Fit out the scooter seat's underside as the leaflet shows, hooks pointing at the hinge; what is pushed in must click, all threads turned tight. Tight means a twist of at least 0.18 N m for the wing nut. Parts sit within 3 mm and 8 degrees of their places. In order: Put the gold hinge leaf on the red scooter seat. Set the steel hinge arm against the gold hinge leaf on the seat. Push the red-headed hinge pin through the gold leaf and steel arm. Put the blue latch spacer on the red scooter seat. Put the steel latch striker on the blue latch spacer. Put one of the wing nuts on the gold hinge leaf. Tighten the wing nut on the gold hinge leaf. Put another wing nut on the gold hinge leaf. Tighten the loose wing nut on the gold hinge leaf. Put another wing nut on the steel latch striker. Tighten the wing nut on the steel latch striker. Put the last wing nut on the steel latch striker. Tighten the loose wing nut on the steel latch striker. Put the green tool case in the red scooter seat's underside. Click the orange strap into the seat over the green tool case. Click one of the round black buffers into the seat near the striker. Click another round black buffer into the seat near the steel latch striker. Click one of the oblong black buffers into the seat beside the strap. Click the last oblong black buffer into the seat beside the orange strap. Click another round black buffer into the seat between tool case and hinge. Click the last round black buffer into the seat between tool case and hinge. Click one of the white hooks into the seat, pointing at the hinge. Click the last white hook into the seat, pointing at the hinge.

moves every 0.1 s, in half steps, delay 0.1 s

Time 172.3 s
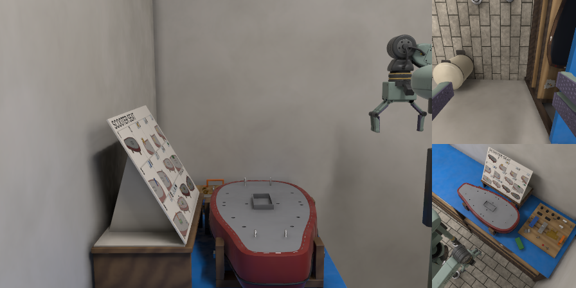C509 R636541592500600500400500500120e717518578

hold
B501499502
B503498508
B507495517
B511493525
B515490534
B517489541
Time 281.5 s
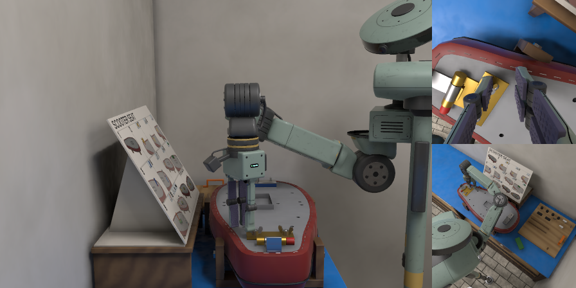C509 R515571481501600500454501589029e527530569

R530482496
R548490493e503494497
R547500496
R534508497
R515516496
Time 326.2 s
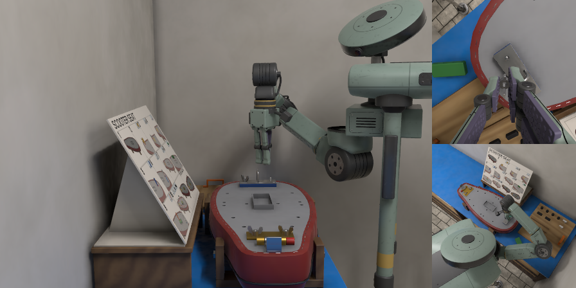C509 R538560589500600501446501416011e557530672

R513546486500478500500
R503534497
R500514500498498501500
hold
hold
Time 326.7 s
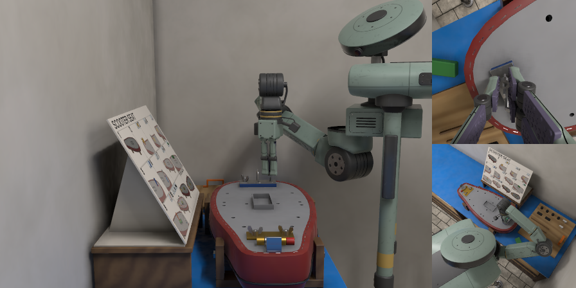C509 R541567586500600500460500409011e553534671

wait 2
R500500500
R500502500
R500506500
R500508500
R500510500
R500510500
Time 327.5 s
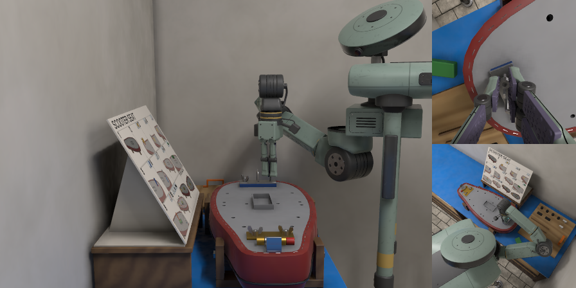C509 R541568586500600500459500409011e553535671

R500510500
R500510500
R500508500
hold
hold
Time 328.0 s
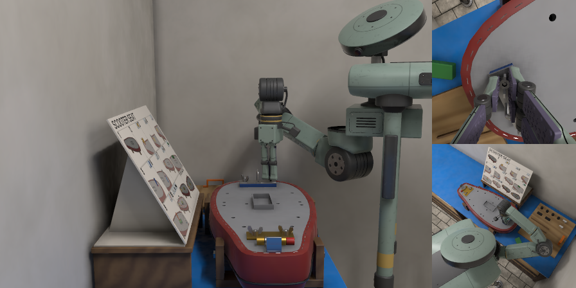C509 R541570586500600500459500409011e553536671

R500504500500538500500
R500504500500578500500
R500504500500600500500
R500504500500602500500e542456501
R500504500500602500500e518480499
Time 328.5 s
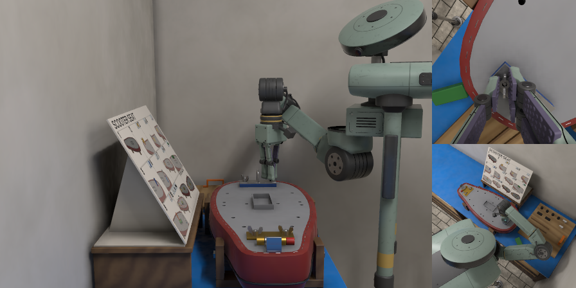C509 R541570586500600500419500441011e560528672

R500504500499602498500e500502500
R500504500499604498500e500502500
R500504500500602500500e504498501
R500504500500602500500e502498501
R500504500500602500500e494506502
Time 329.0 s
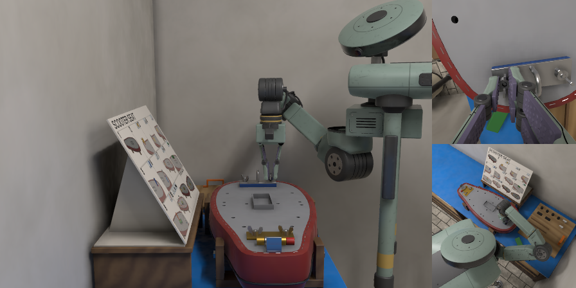C509 R541570586500600500404500526011e562525672

R500504500500602500500e494506502
R500504500500602500500e502498499
R500504500500604500500e502500499
R500504500500594500518e496506501
R500504500500562500500
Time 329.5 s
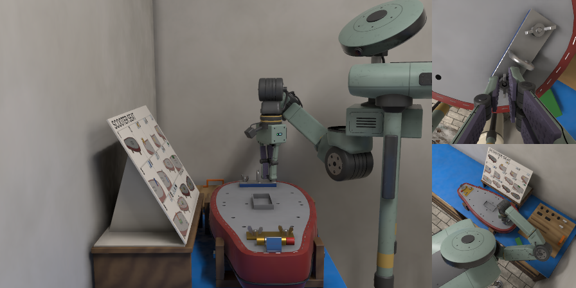C509 R541570586500600500460500592011e562525672

R500504500500526500500
hold
hold
hold
R498498501
R495490505
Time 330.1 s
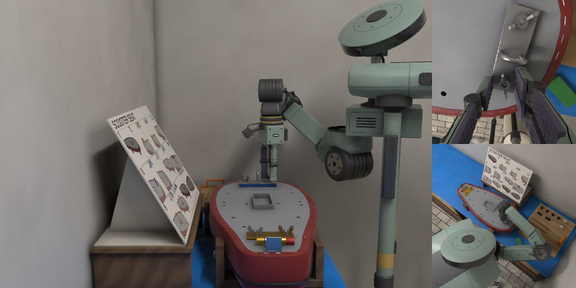C509 R541571586500600500478500598029e562525672

R490482511
R480486511
R474494513e495512503
R478500525
R489498536
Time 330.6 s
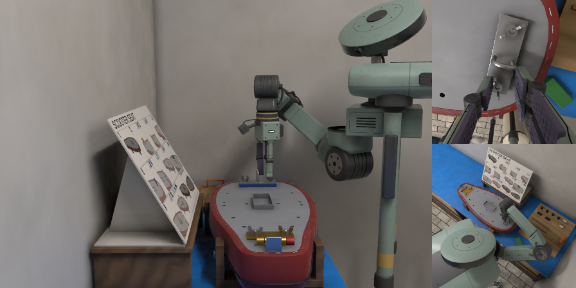C509 R537568588500600500478500598029e562526673

R499488527
R510480508
R528482490
R541492483
R542502485
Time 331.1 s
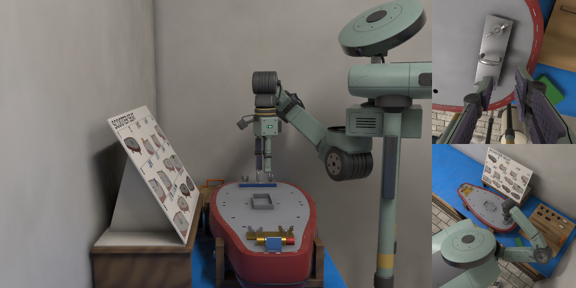C509 R538565592500600500478500598029e565527675

R532510489
R516516492
R500518492
R483514490
R470506489
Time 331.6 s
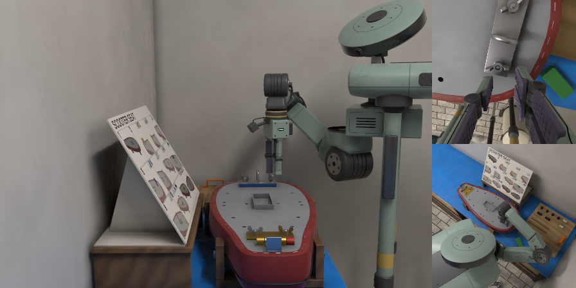C509 R545567589500600500478500598029e566526675

R460500496
R456500505
R469500523
R484498535
R499488527
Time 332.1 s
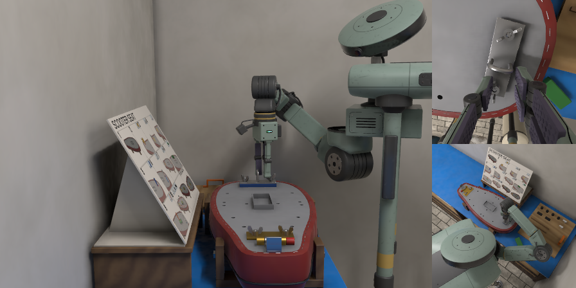C509 R536568589501600499478501598030e563526674

R510480508
R528480490
R542490485
R542502487
R532510489e498502501
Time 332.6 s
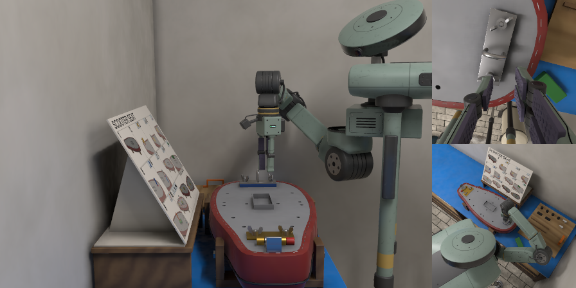C509 R541565591500600500478500598029e567526675

R516516492e494506500
R500518492
R483512490
R470506487
R461502494
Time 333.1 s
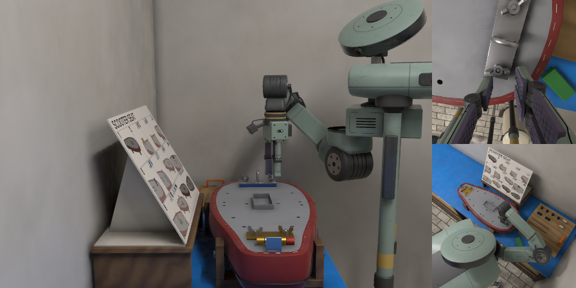C509 R544568588500600500478500598029e565526674

R456500505
R469500525
R485498537
R499488529
R510480508
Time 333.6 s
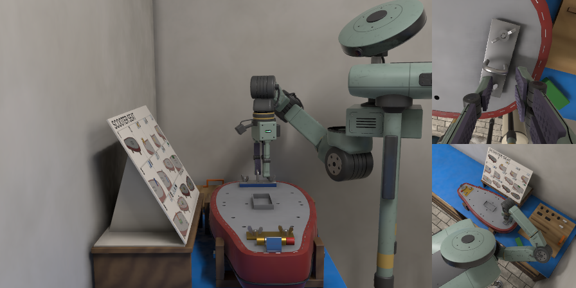C509 R536568591500600499478501598029e564528675

R528480488
R543490482
R542502487
R532510489
R516516492
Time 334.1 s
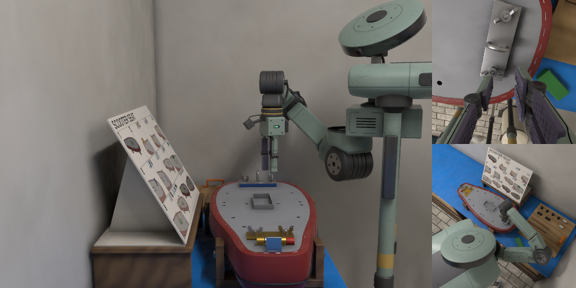C509 R543565590499600500478500598029e567525675

R502518493
hold
R498506499
hold
R500500500
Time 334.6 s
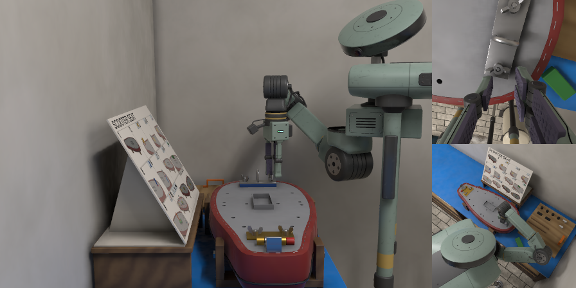C509 R545568589500600500478500598029e567525675

hold
hold
R486500493
R470500489
R459500494
R456500507
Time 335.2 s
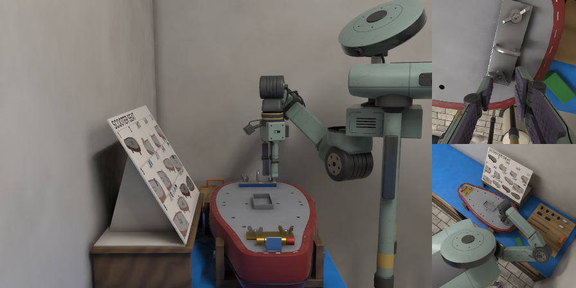C509 R541568587500600500478500598029e565525673

R469500525
R484498535
R499488527
R510480508
R528482488e501490496
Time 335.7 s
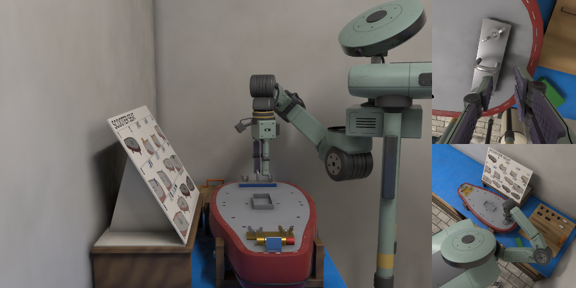C509 R536567593500600499478501598029e566527676

R541492483
R542502487
R534508489
R516516492
R500520492
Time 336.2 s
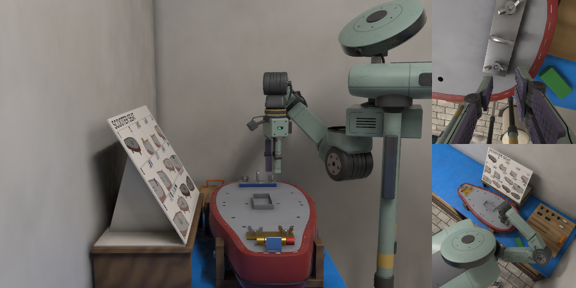C509 R545566589500600500478500598029e567525675

R481514491
R470504489
R462500496
R456500505
R467500525
